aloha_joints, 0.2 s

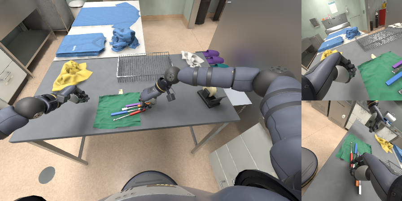R joints 76 34 -99 93 103 -45 -36, 474 -34 879, -11 0 -99, 8 100 -1, 0, tips 17 57 118, 20 89 128, 4 46 123, -13 70 122, -27 72 109. L joints 26 72 -46 117 42 -33 59, 520 272 938, 19 -37 -91, -98 0 -20, 0, tips 14 -43 123, 22 -52 126, 4 -49 125, -13 -51 122, -27 -53 109. Torso joints 737. Base. Head -6 54. Camera 122 -7 1438, 58 -6 -81, -10 -99 0
[0.459, 1.265, -0.795, 2.037, 0.735, -0.567, 1.038, 0.00, 0.014, -0.043, 0.123, 0.022, -0.052, 0.126, 0.004, -0.049, 0.125, -0.013, -0.051, 0.122, -0.027, -0.053, 0.109, 1.320, 0.587, -1.731, 1.620, 1.804, -0.778, -0.625, 0.00, 0.017, 0.057, 0.118, 0.020, 0.089, 0.128, 0.004, 0.046, 0.123, -0.013, 0.070, 0.122, -0.027, 0.072, 0.109, 0.737, 0.000, 0.000, 0.000, -0.102, 0.948]

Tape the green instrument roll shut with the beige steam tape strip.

[0.458, 1.264, -0.795, 2.036, 0.735, -0.566, 1.038, 0.00, 0.015, -0.045, 0.123, 0.022, -0.050, 0.126, 0.004, -0.049, 0.125, -0.013, -0.051, 0.122, -0.027, -0.053, 0.109, 1.355, 0.606, -1.768, 1.688, 1.685, -0.697, -0.397, 0.15, 0.015, 0.044, 0.125, 0.021, 0.099, 0.126, 0.004, 0.051, 0.126, -0.013, 0.065, 0.122, -0.027, 0.067, 0.109, 0.737, 0.000, 0.000, 0.000, -0.105, 0.947]
